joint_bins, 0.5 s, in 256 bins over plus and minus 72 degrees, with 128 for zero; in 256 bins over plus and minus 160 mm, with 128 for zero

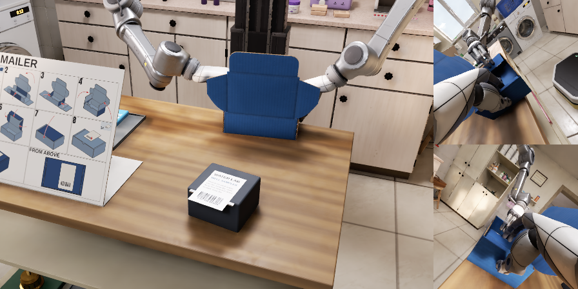R joints 41 30 -68 72 -50 41 84, 522 61 861, -4 47 -88, -10 87 48, 53, tips 13 15 133, 25 85 135, 7 85 135, -11 44 71. L joints 69 64 -124 96 10 21 39, 510 255 836, 5 -9 -99, -5 99 -9, 3, tips 19 -53 133, 25 -73 135, 7 -72 134, -11 -46 60. Torso joints 824. Base. Camera 1654 340 1410, -82 -24 -51, -29 96 1

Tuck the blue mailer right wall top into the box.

142 132 111 135 110 111 152 116 127 125 129 128 126 128 128 121 128 128 128 128 128 128 128 128 128 128 128 1 128 128 128 128 128 128 128 128 128 128 128 128 128 128 128 128
